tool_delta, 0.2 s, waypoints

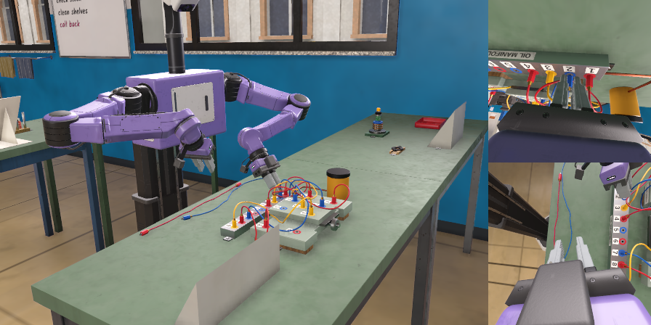R -137 436 1420, 21 80 56, 94 0 -35, 27. L 98 552 1497, 43 78 -45, 72 0 69, 12. Base. Camera 605, -1 29 96, 100 3 0

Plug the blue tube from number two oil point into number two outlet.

R499502500500500500500 L507502512500503500488
